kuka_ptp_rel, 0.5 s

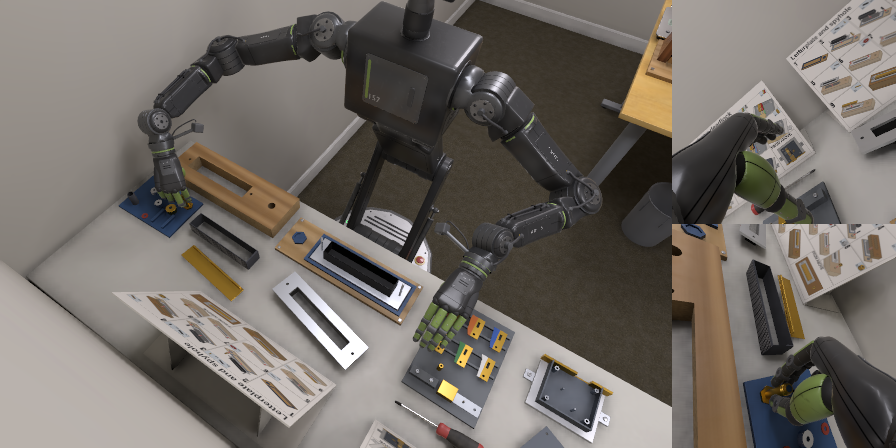R joints 45 64 -48 75 101 -61 -53, 506 -407 50, -1 -1 -100, 65 76 -1, 9, tips 15 32 125, 24 54 126, 7 58 125, -10 40 66, -22 39 60. L joints 2 61 -5 120 27 -42 38, 512 340 152, 50 -3 -86, -86 8 -50, 96, tips 15 12 123, 21 -106 124, 4 -106 125, -13 -107 122, -28 -104 102. Torso joints 466. Base. Camera 905 329 1007, -48 -29 -83, -54 84 3

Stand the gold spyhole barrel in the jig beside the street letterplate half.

R: PTP_REL {A1 2.63, A2 1.37, A3 -2.35, A4 1.06, A5 1.22, A6 -0.30, A7 0.95}
R: GRIP(0.0)
R: SET_thumb({thumb_x 1.7, thumb_y 13.3, thumb_z -3.4})
R: SET_index({index_x -0.8, index_y -1.2, index_z -1.9})
R: SET_middle({middle_x -0.7, middle_y -6.8, middle_z -1.8})
R: SET_ring({ring_x 0.1, ring_y -0.1, ring_z -4.9})
R: SET_little({little_x 1.3, little_y 0.1, little_z -4.9})
L: PTP_REL {A1 -0.04, A2 0.04, A3 0.05, A4 0.03, A5 0.02, A6 0.00, A7 0.02}
